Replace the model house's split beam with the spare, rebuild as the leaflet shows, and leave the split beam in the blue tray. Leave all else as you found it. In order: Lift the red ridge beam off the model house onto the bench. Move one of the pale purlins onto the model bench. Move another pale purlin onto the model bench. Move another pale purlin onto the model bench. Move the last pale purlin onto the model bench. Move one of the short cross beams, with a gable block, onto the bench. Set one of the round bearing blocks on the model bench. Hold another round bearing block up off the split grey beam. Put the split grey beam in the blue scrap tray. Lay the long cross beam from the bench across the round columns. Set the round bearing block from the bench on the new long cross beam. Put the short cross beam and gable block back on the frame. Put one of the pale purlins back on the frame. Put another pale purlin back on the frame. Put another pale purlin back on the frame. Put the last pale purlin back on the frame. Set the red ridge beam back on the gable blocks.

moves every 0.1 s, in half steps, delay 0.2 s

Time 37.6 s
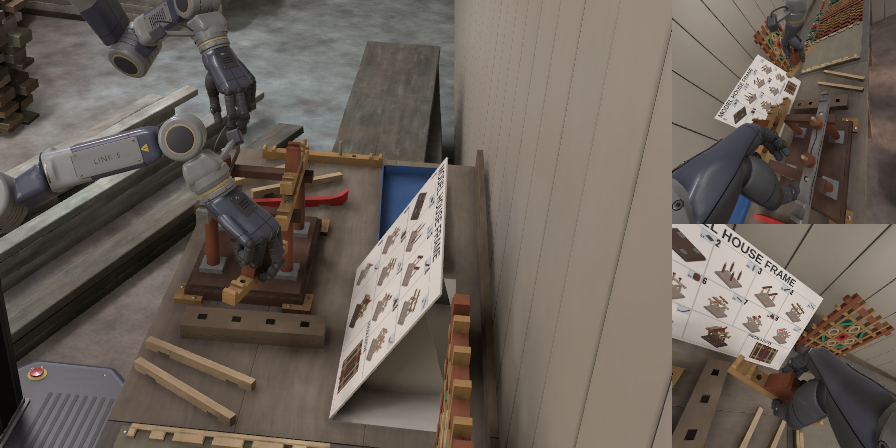C532 R476709547500600500589500454017t515531624i524563625m506563625r490543556l478542551e376675547 L452692646500600501438499579038t515480624i523427625m506427625r490460566l478460560e398683719

R534592477499510499500 L497546494
R533594479499510499500 L499544501
R532592480499510499500 L497540503499500499500
R528586485499508499500 L497530503
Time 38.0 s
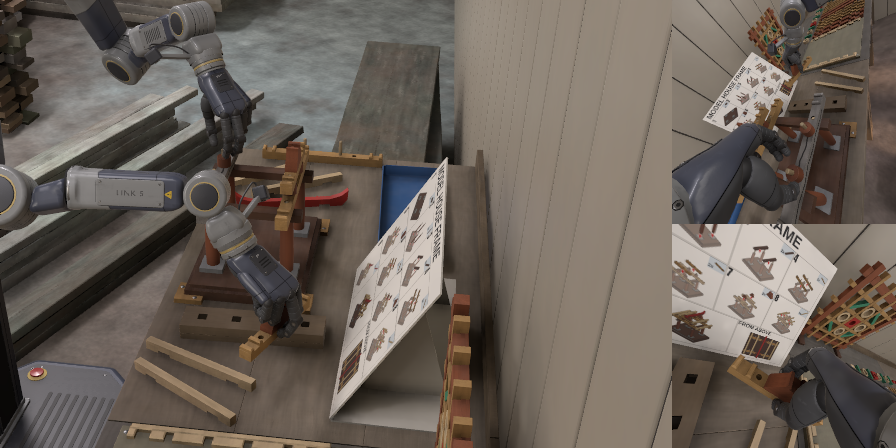C532 R485733539499600500584501446017t515531623i524563625m506563625r490543556l478542551e382675551 L451703643500600501438499578038t515480624i523427625m506427625r490460566l478460560e392686716

R517576494500506497500e541488521 L499514501
R506562500500504497500
R500546503
R499530504
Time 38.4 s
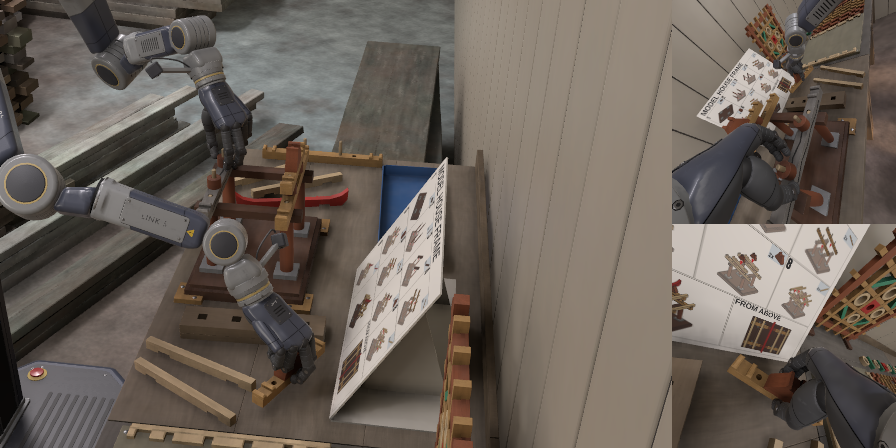C532 R488749537500600500582500443017t515531623i524563625m506563625r490543556l478542551e390673555 L451706643500600500438500578038t515480624i523427625m506427625r490460566l478460560e389688715

R499512504
hold
hold
hold
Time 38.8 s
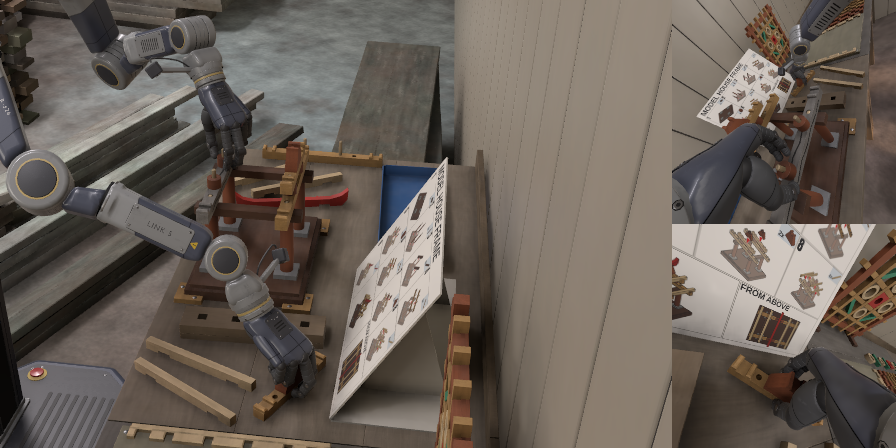C532 R488752537500600500582500443017t515531624i524563625m506563625r490543556l478542551e392673557 L451706643500600500438500578038t515480624i523427625m506427625r490460566l478460560e389688715

hold
L497500503
L499500504
hold
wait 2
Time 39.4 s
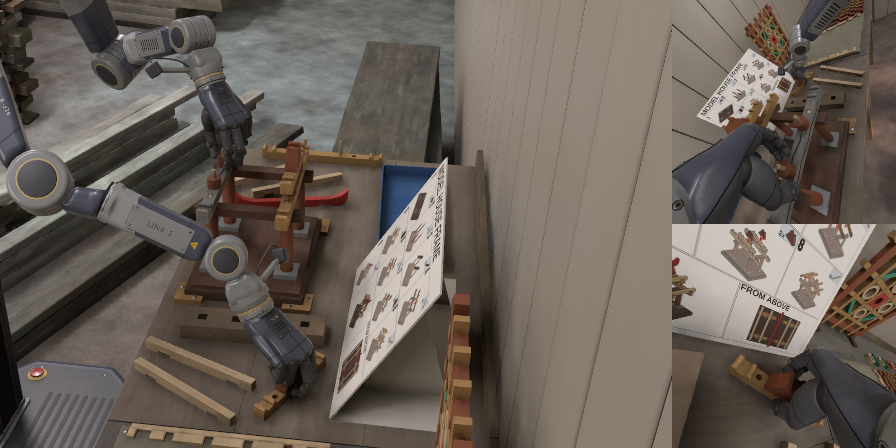C532 R488752537500600500582500443017t515531624i524563625m506563625r490543556l478542551e392673557 L451706643500600500438500578038t515480624i523427625m506427625r490460566l478460560e389688715

Rt501508498i499496498m500496498 Lt500493500i501506500m500507500
Rt500501500i500499500m500499500 Lt500498500i500501500m500501500
Rt500499500i500501500m500501500 Lt500493499i500503499m500503499r500500499l501500499
Rt500498500i500503500m500503500 Lt500496500i500505500m500505500r499500500l501500500
Rt500497500i500504500m500504500 Li500504500m500505500r500500501
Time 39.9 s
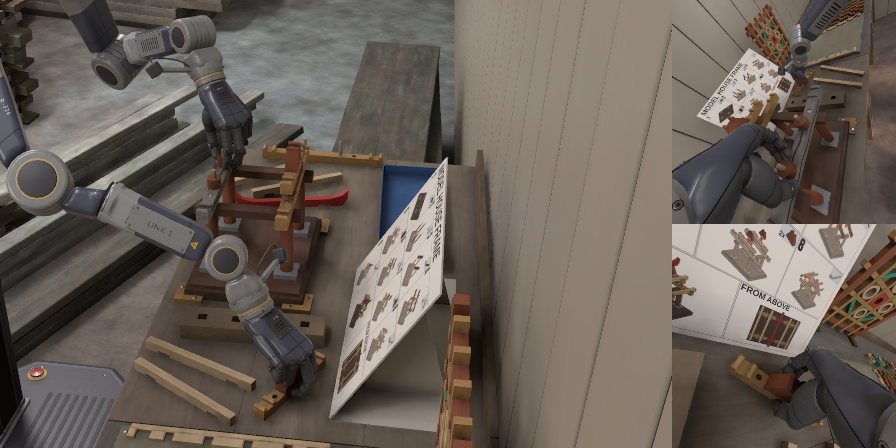C532 R488752537500600500582500443020t515529624i524564625m506564625r490543556l478542551e392673557 L451706643500600501438500578031t515476624i523430625m506430625r490460566l479461559e389688715

Rt500494500i500507500m500507500r500499501l500499501 Lt500497500i500503500m500504500r500500501
Rt500493500i500507500m500507500r501497503 Lt500496500i500504500m500504500
R497498500r500498506l500499504 Lt500495498i500503499m500503499r500500499
Rr500499505l501499503 Lt501489497i499505499m500505498r500500497l500500497
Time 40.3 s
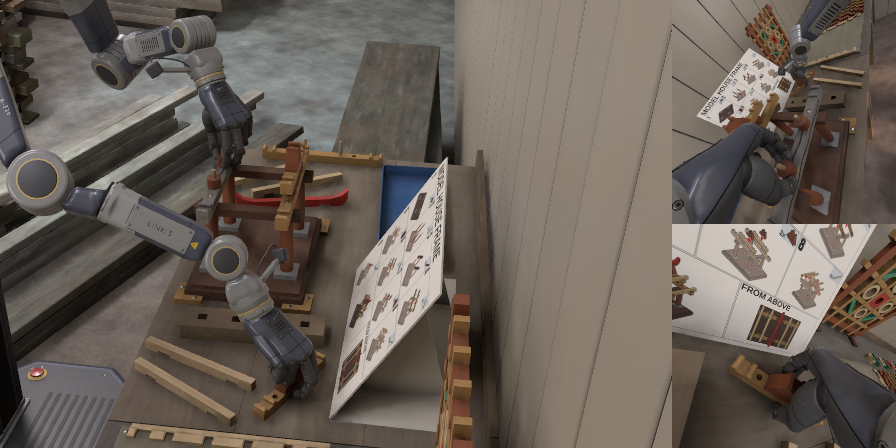C532 R488752537500600500582500443032t515524624i524570625m506571625r490541557l478541551e392673557 L451706643500600501438500578022t516472624i524435625m506435625r490460566l479461560e389688715

Rl501499506 Lt501484495i499506498m500507497
R499492501r500500502 L497494503t501486496r500500497
R499476501r500500502l500499504 L497478503t500490497i500504499r500500497l501500498
R499454501r500500502l500500502 L497460500t500491498m499506498r500500497l501499498
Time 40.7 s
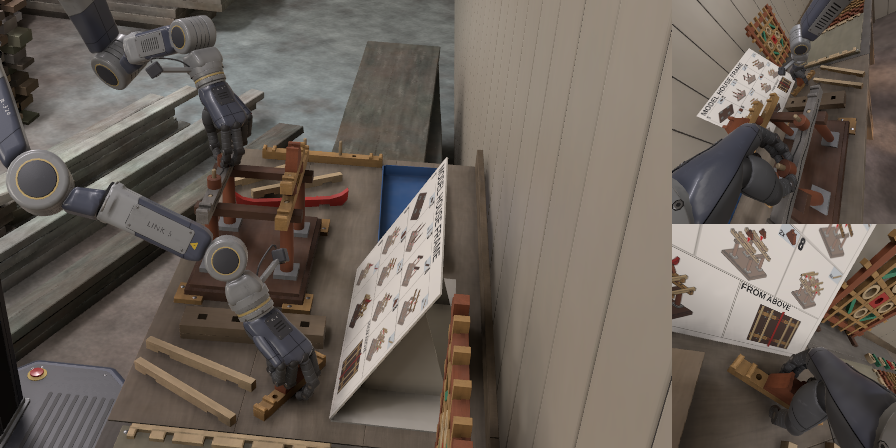C532 R488751537500600500582500443037t515521624i524573625m507573625r490540562l479539557e392673557 L451705643500600501438500578018t516469624i523437625m507436625r490460563l479460557e389688715

R497432500r500500502 L497444500r500500497l501499498
R494414503500498500500r500500502 L499438510r500500497l500500498
R488406508500488500500e476494470 L498450526e526482519
R477404517500480500500e469496466 L500468551500498500500t500490497m500507498r500499497l500500498e500492524
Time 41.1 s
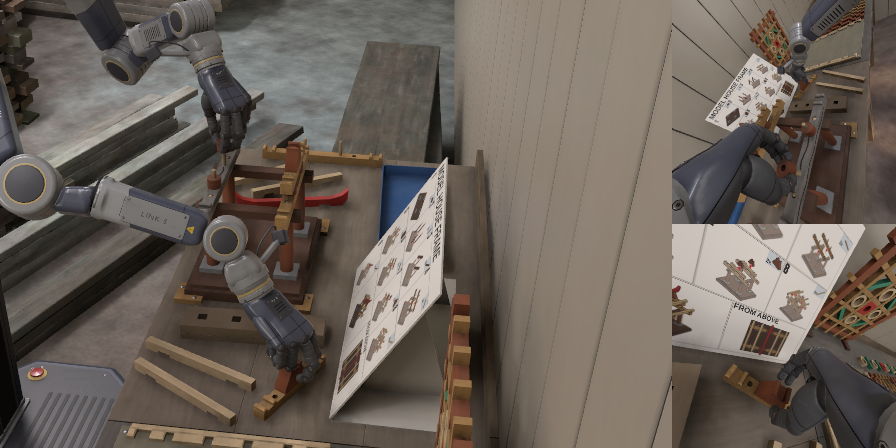C532 R488738537500600500582499443037t515521624i524573625m507573625r490540565l478539559e387674553 L451694644500600501437500578018t515470624i524437625m506436625r490460560l479460554e396684717

R464404527499474501500 L501488579500496500500e470506527
R458406535500470503500 L502500596500496500500
R455406537501466501500 L503504603500496500500r500499499l500499499
R452410543501466501500 L503504606500496500500
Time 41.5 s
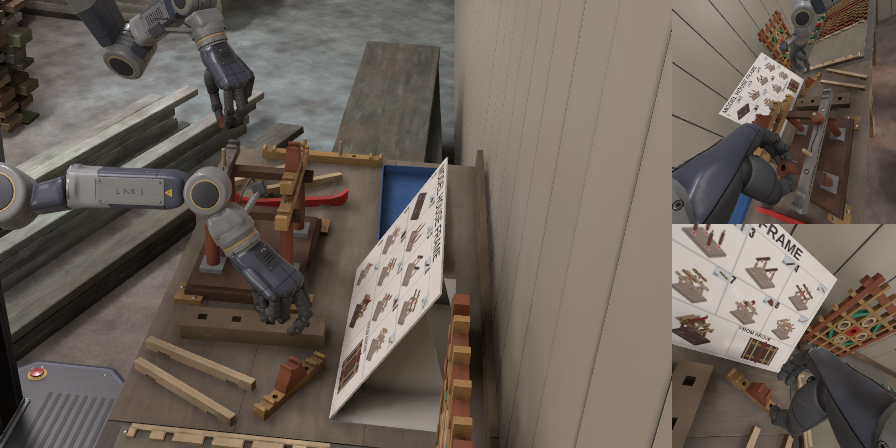C532 R481717542500600499591500459037t515521624i524573625m507573625r490540566l478539559e379674547 L452691659500600500436500577018t515469624i524438625m506436625r490459557l479460552e391685722

R453418555501464501500e478490480 L505506605501496501500
R455430567501464501500e485490481 L503506603501496501500r499499499l500499499
R457444580501462501500e492494490 L503504603500496500500
R459460593501462501500e499500499 L503506603500496500500
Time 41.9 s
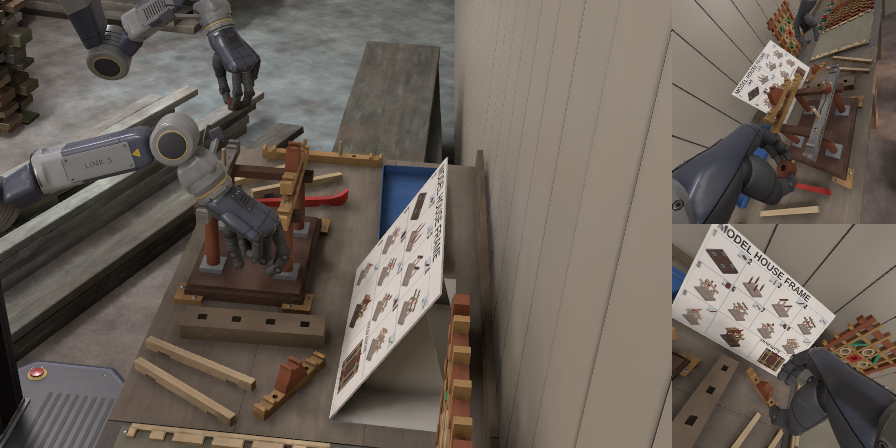C532 R472699554500600500599500485037t515521624i524573625m507573625r490540566l478539559e373673543 L453692682500600500433500575018t515469624i524438625m506436625r490458556l478459551e381687725

R462474601501462501500e503502503 L502510605501494501500
R464486605501462501500e507504507 L502518602
R467492605501462501500e513502509 L502532596501496499500
R468494603501464501500e519502512 L501548588501494499500
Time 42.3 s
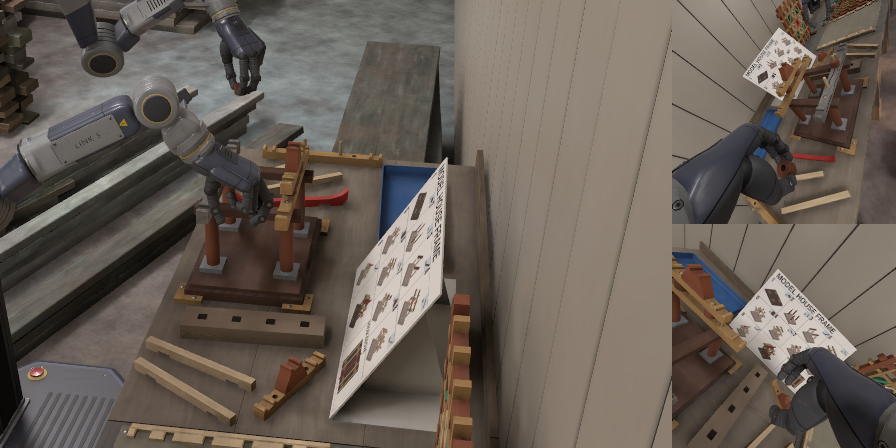C532 R463692575500600500599500514037t515521624i524573625m507573625r490540566l478539559e372674543 L454694705500600500431500572018t515469624i524438625m506436625r490458556l478458551e376686729

R467494605500464500500e523500513 L501564574501494501500
R467494605500466500500e528498514 L497578560501496501500r500499500
R468494603501468501500e533498517 L495590544501496499500t501491498
R468494601501470501500e538496518 L496594534501496499500t501490497m500507497
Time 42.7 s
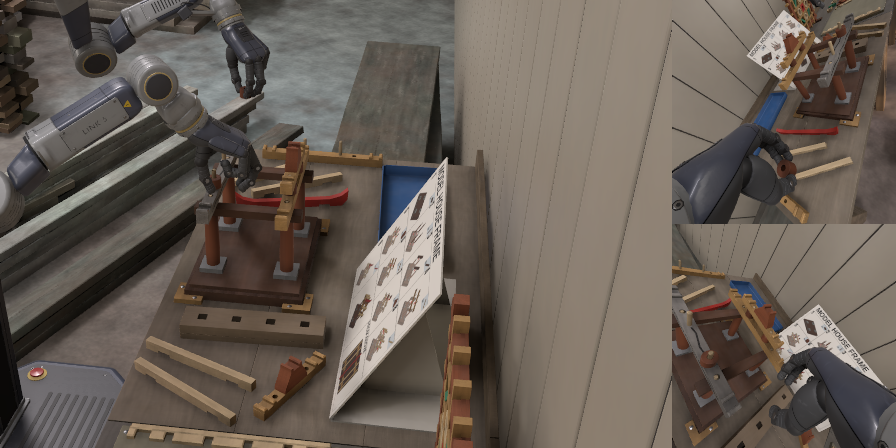C532 R456691601499600500590501543037t515521624i524573625m507573625r490540566l478539559e377674546 L455711723500600500428500569018t515469624i524438625m506436625r490458556l478458551e370687727

R469496593500472500500e536496520 L496596529500496500500t501489497i499504499m500508497
R474506579501476499500e528500520 L494596524500496500500t501487497i499505499
R482526549503482500500 L494596522501496499500t501486496
R490540523501490501500 L496588516501496499500
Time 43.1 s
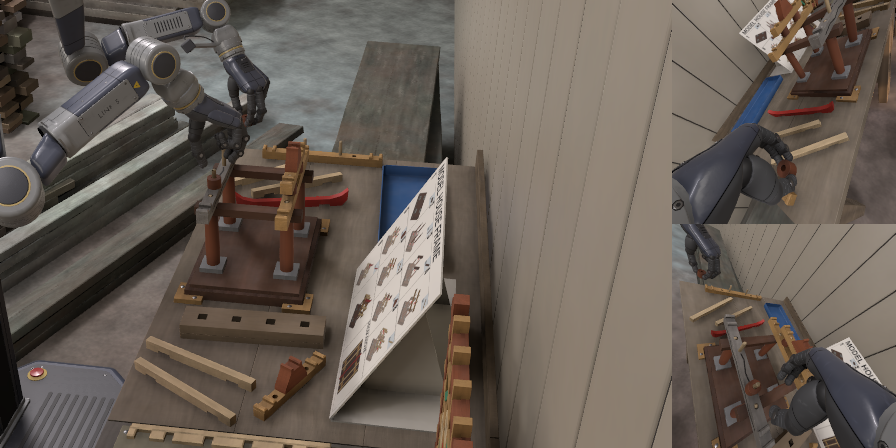C532 R450692621500600499580501560037t515521624i524573625m507573625r490540566l478539559e385673550 L454733729500600500426500567017t516469624i524438625m506436625r490457556l478458551e367690722

R495546506 L498574509t501488497
R497546500 L497560503
R499540499 L497544500501498499500t500491497i499504499m500507497
R499528499 L499528499t500492498i499502500m500506498
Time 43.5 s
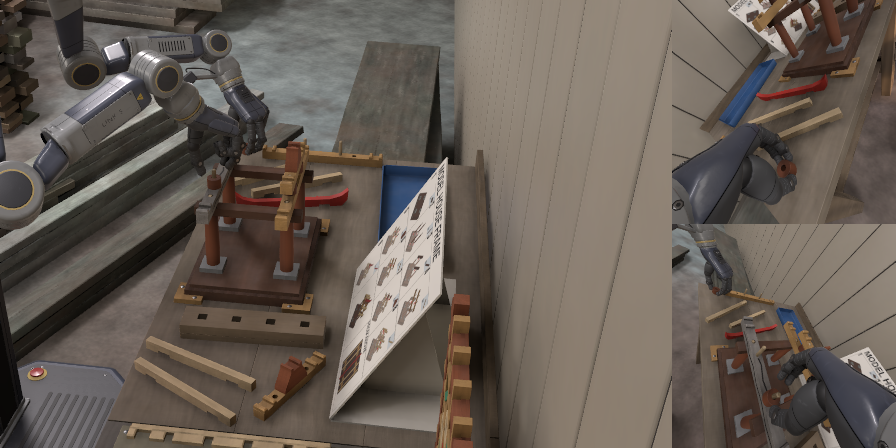C532 R450702623499600500578501562037t515521624i524573625m507573625r490540566l478539559e381677553 L454749731500600500425500566018t516470624i524438625m506436625r490457556l478458551e367691720

R496514499 L499512499t500494498m500505498
hold
R499498499 Li500502499
L499498501
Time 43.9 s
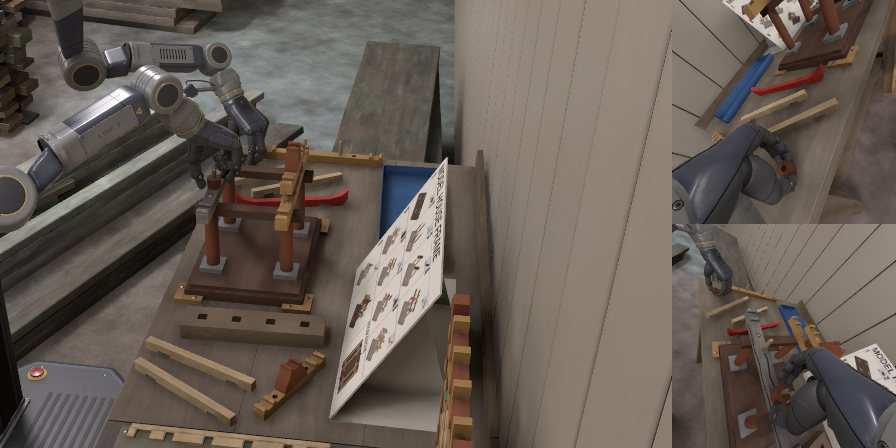C532 R449705623499600500578501562037t515521624i524573625m507573625r490540566l478539559e378679553 L454752731500600500425500566018t515470624i523438625m506436625r490457556l478458551e367691719

Rt500505500i500495500m500494500 Lt500496499i500501499m500503499
R499498499t500502501i500497501m500498501 Lt500499500i500500501m500501500
Rt501505500i500498500m500498500r500500499 Lt500501500i500499501m500499500
Rt500503500i500496500m500496500r500500501 Lt500502500i500497500m500497500
Rt500504500i500494500m500495500 Lt500504500i499496500m500496500
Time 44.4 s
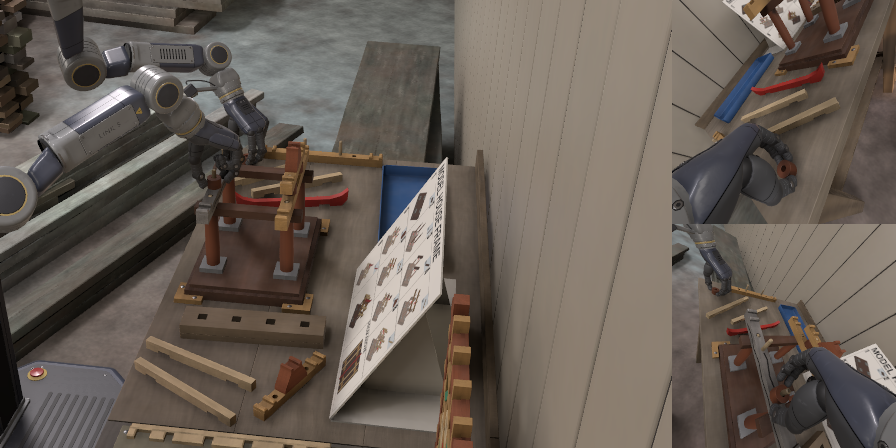C532 R450705622499600500578501562031t515524624i524570626m507570625r490540566l478539559e379679553 L454752732500600500425500566020t515471624i523437626m506436625r490457556l478458551e367691719

Rt500503500i500495500m500495500r500500501 Lt500506500i500492500m500494500r500501501l500501501
Rt500504500i500496500m500496500 Lt500506500i500492500m500494500r500503503l500500503
Rt500502500i500499500m500499500 Lr500502506l500501504
Rt501508498i499496499m500497499r500501498l501500499 Lr500501504l501502506
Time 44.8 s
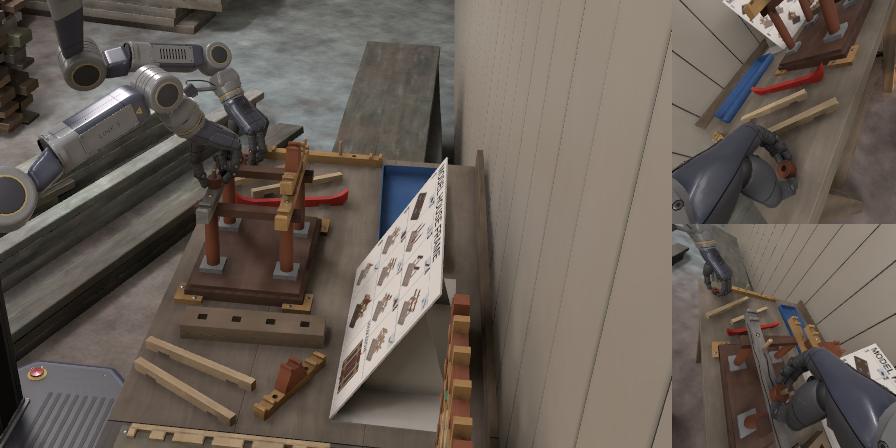C532 R450705622499600500578501562022t515527624i524564625m506565625r490540566l478539559e379679553 L454752732500600500425500566031t515476624i523431626m506430625r490458557l478458551e367691719

Rt501514496i499494498m499494497r500500497l501500497 Lr500500503
R499494499t501516495i499493497m499493497r500500497 L499494499r500500502l500500502e498496509
R499478499t501516495i499491497m500492497r500500497 L499478499r500500502l500500502
R497458500i499492498r500500497l500500498 L499456499r500500502
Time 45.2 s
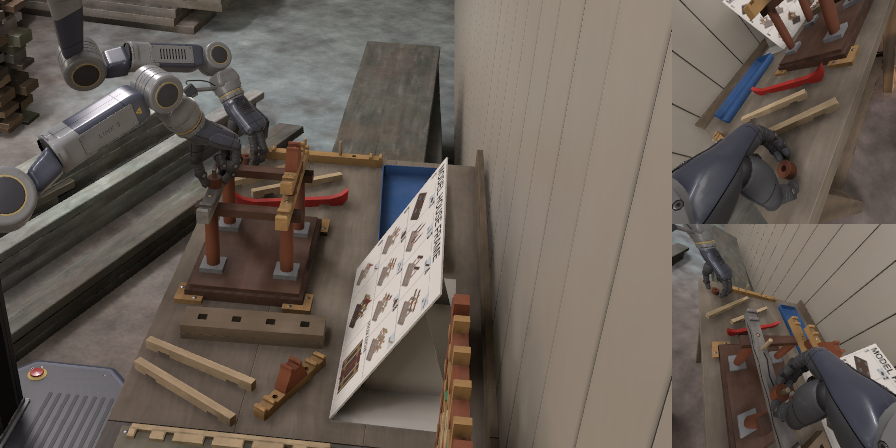C532 R450705622499600500578501562018t515530624i523562625m506563625r490540564l479540557e379679553 L454751731500600500425500566037t515479624i523427625m506427625r490460562l478460558e367691720

R496440499t501511497i499494499m500494498r500500497l501500498 L498432493500496500500r500500502l501501502
R495436487t501510498i499495499r500500497l501501498e527472482 L499414489500492500500r500500502
R491454462r500501497l500501498e500480473 L502404480499490501500r500500502
R487478434t501509497m500495498l500500498e467496470 L502400472499490501500
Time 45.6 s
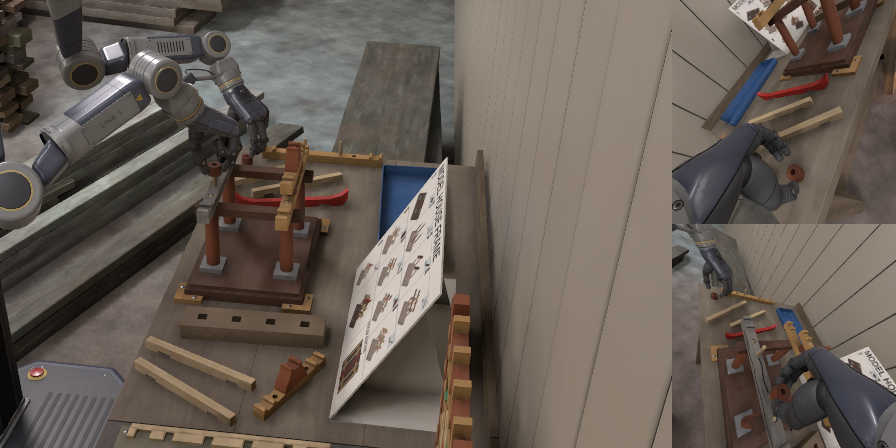C532 R450695622499600500578501562018t515530624i524562625m506563625r490540561l479540555e384674551 L454740731500600500423500564037t515479624i523427625m506427625r490460564l479461559e366691719

R482496410501498499500t500509498r500501497l500500498e439508469 L501398469500488500500
R478506396t500508498i500496499m500496499l500501498e424510471 L501400466500486500500
R479508392r500501498e424508477 L501404457500486500500
R481510393e431504483 L500414443500486500500
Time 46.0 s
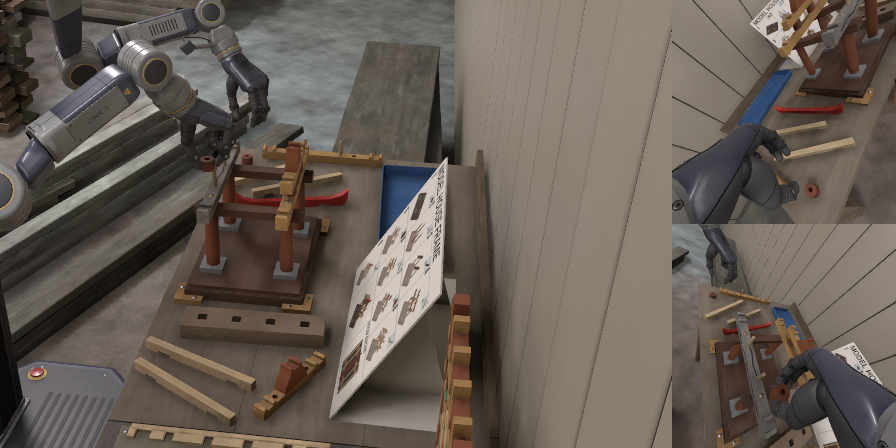C532 R446691603500600501578500563019t515529624i524562625m507563625r490541557l479541552e372675544 L455715724500600500417500556037t515479624i523427625m506427625r490460566l479461560e367691720

R481510396t501508498r499502499e440502486 L499430426499486501500
R483508409499500499500i499497499e451498488 L499446412499486501500
R487506434t501507498 L496464404500486500500
R491502459 L494480400500484500500
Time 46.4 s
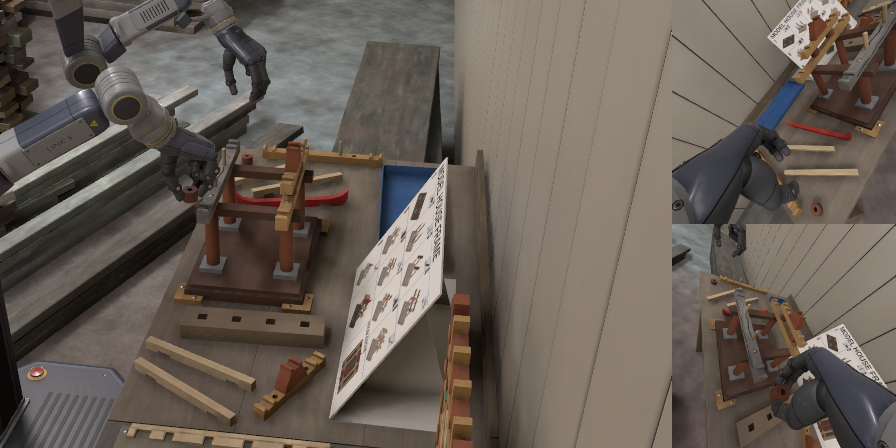C532 R442693581501600501578499563019t515529624i524562625m507563625r490543556l478541551e357676542 L455699708500600501411499546037t515479624i523427625m506427625r490460566l479461560e370690720

L494490397499484501500
R497500497499500501500t501508498 L494494397497486500500
R499500501t501509498i499496499 L494496397499486499500
L492496396500484500500e535494500
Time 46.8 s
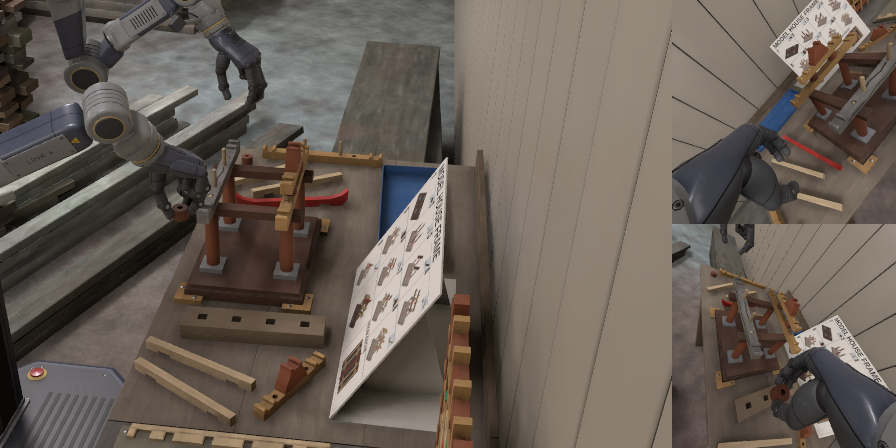C532 R441694575500600500578500563019t515529624i524562625m507563625r490543556l478541551e355676541 L454696686499600501407499536037t515479624i523427625m506427625r490460566l479461560e373692715

L492496396500484500500e554488506
L494496397499486501500
L492496396497486500500
L492496396499486499500
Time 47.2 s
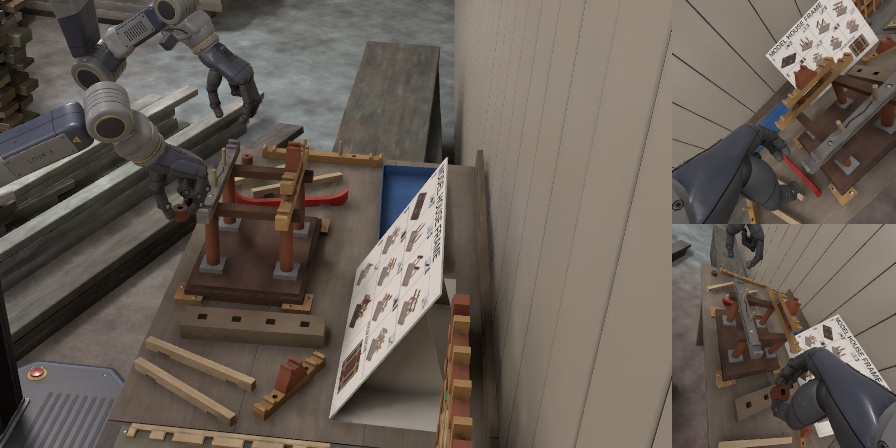C532 R441694575500600500578500563019t515529624i523562625m507563625r490543556l478541551e355675541 L453696665499600501403499526037t515479624i523427625m506427625r490460566l479461560e384690714

L492496396500488500500
L494496400499488501500
L493502413497490500500e557474452
L491516435497494500500
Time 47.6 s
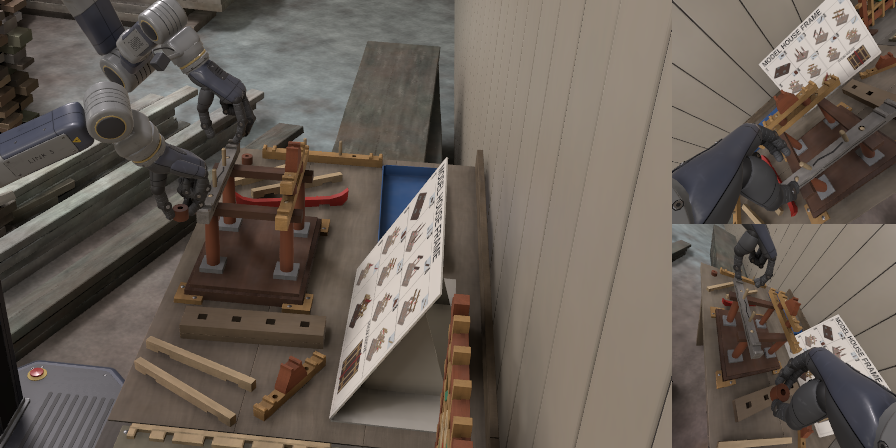C532 R441694575500600500578500563019t515529624i523562625m507563625r490543556l478541551e355675541 L452695640499600501401499515037t515479624i523427625m506427625r490460566l479461560e401684705

R497498503 L494532468499496499500
L497544489499496499500
L497548500
L497544503
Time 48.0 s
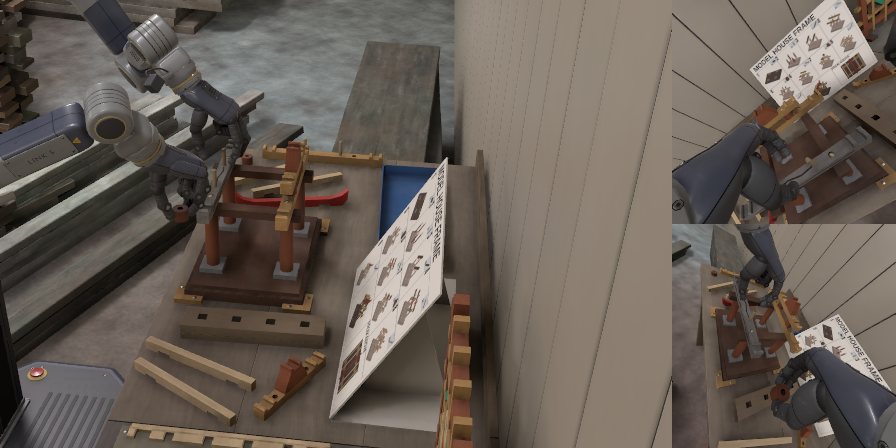C532 R441694575500600500578500563019t515529624i523562625m507563625r490543556l478541551e355675541 L451700630500600501401500511037t515479624i523427625m506427625r490460566l479461560e403684701

L499538501
L499528501
hold
L497502503
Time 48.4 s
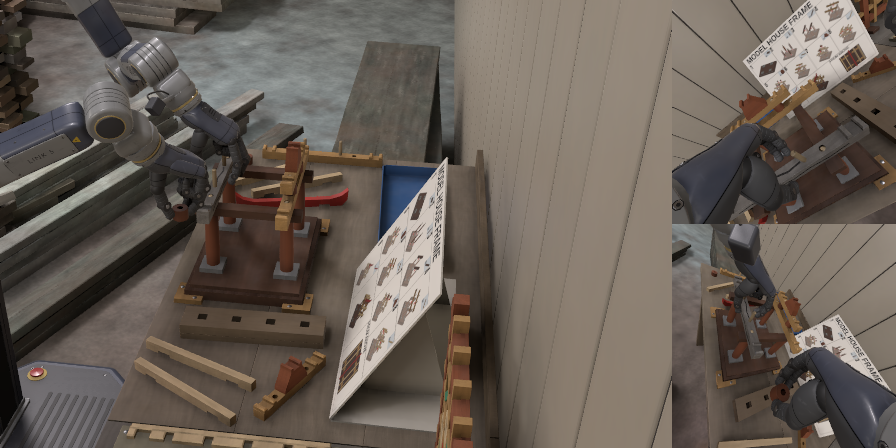C532 R441694575500600500578500563019t515529624i523562625m507563625r490543556l478541551e355675541 L451710630500600500401499511037t515479624i523427625m506427625r490460566l479461560e398686702

hold
Rt502508498i500496499
hold
hold
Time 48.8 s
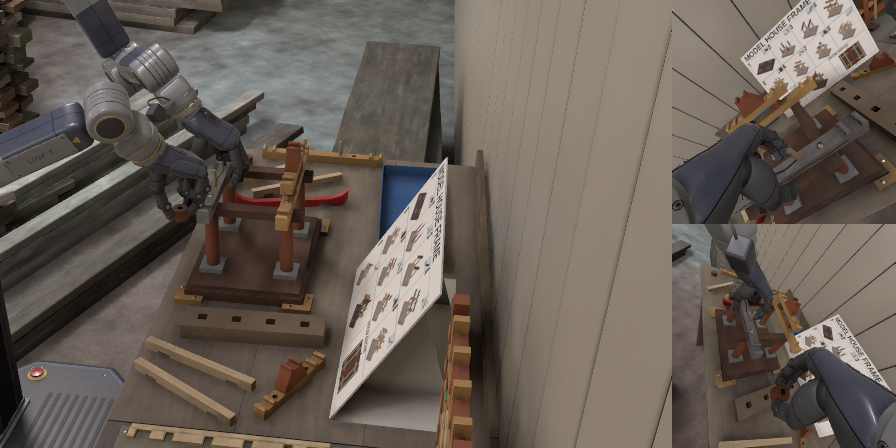C532 R441694575500600500578500563019t515529624i523562625m507563625r490543556l478541551e355675541 L451711630500600500401500511037t515479624i523427625m506427625r490460566l479461560e397687702

R499498504
R497498506
hold
R497500503
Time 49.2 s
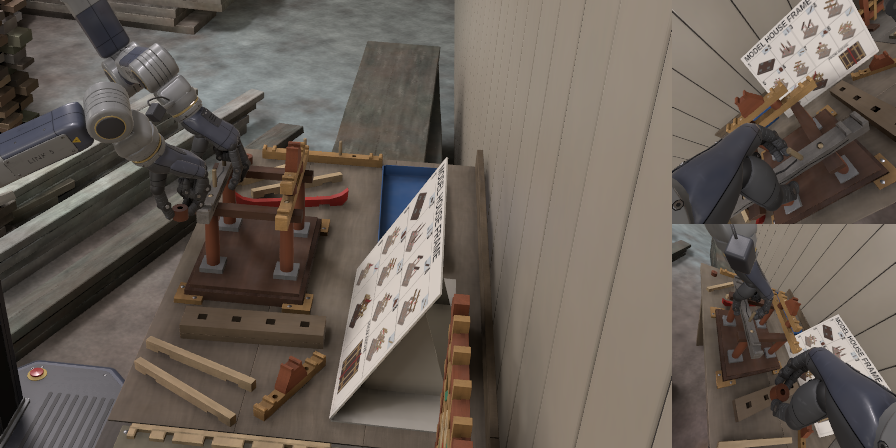C532 R441694576500600500578500563019t516529624i524562625m507563625r490543556l478541551e355675541 L451710630500600500401500511037t515479624i523427625m506427625r490460566l479461560e397687702

hold
Lt500498500i500503500m500503500
Rt500507498 Lt500490500i500511500m500511500
Lt500497500i500502500m500502500
Li500502500m500502500
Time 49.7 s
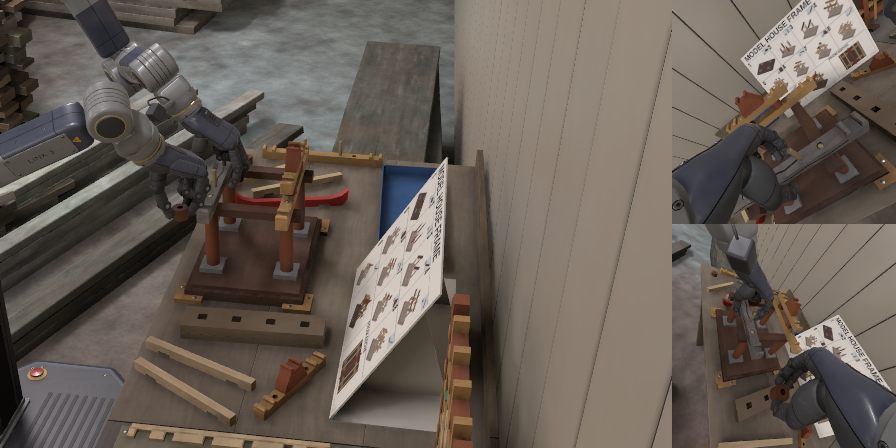C532 R441694576500600500578500563019t516529624i524562625m507563625r490543556l478541551e355675541 L451710630500600500401500511034t515478624i523429626m506429625r490460566l479461560e397687702

Lt500497500i500505500m500504500
Rt501509498m499495498 Lt500496500i500506500m500505500
Li500505500m500505500
Lt499500500m500501500
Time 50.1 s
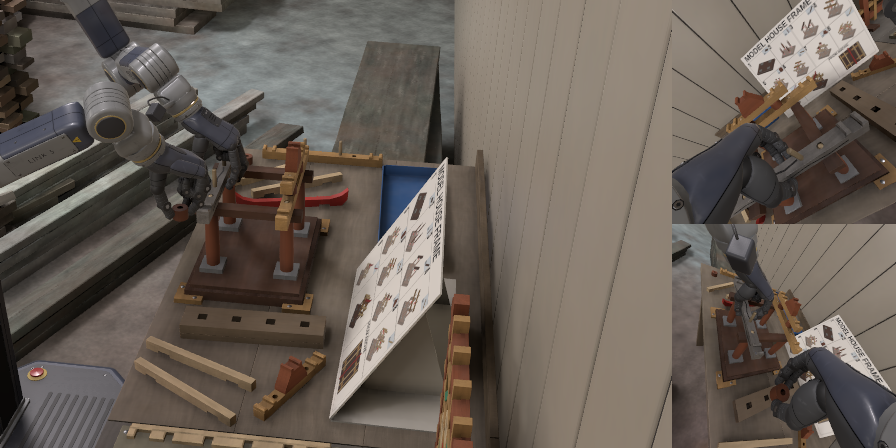C532 R441694576500600500578500563019t515529624i524562625m506563625r490543556l478541551e355675541 L451710630500600500401500511023t515473624i523435626m506436626r490460566l479461560e397687702

Lt500493498i500504498m500504498r500500499l500500499
Lt501486496i499507497m500506497r500500497l500500497
L499498501t502482495i499508498m499508497l501500497
L499486501i499508498r500500497
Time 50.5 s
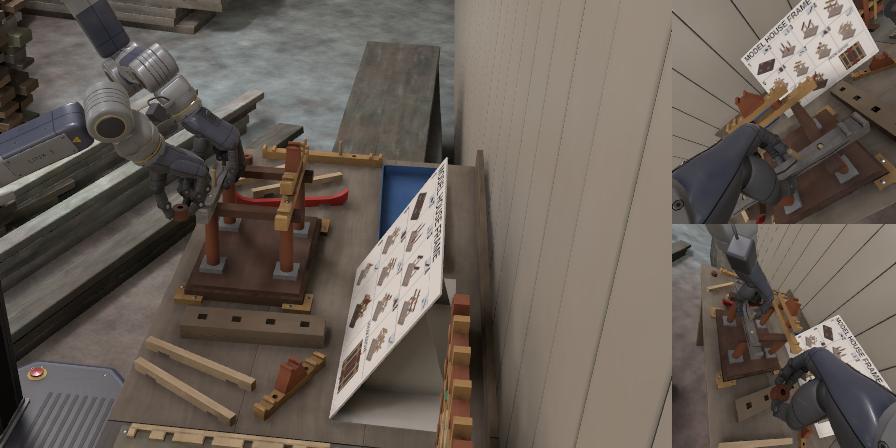C532 R441694576500600500578500563018t515529624i524562625m506563625r490543556l478541551e355675541 L451710630500600500401500511018t515471624i524438625m507438625r490460565l479461559e397687702

L499470501m499508497r500500497l501499497
L499454504t502485495e530484497
L498446511t501486496m500507497r500500497l500500498
L500456535t501487496r500499497l500500498
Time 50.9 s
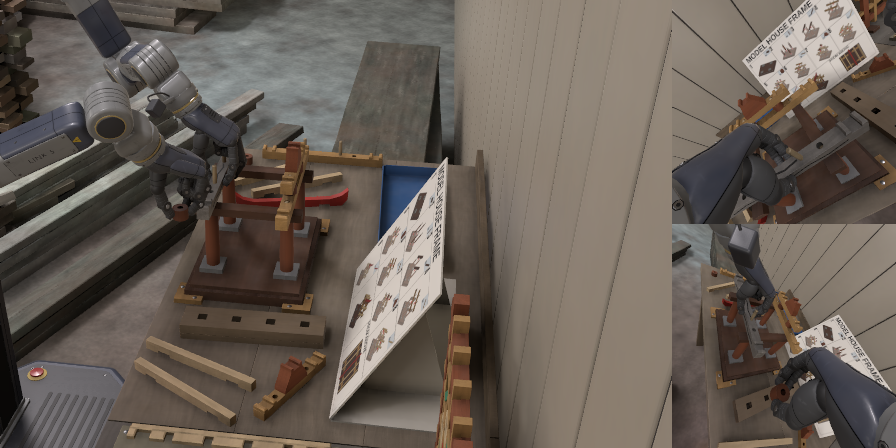C532 R441694576500600500578500563018t515529624i524562625m506563625r490543556l478541551e355675541 L451705630500600500401500511017t515470624i524438625m506438625r490460561l479460555e401685701

L504474564m500506497l500500498
L507488587t501488497i499507498r500499498l500499498
L508494602r500499498l500499498e445520545
Rt500508499i499496499 L509498606e438518538
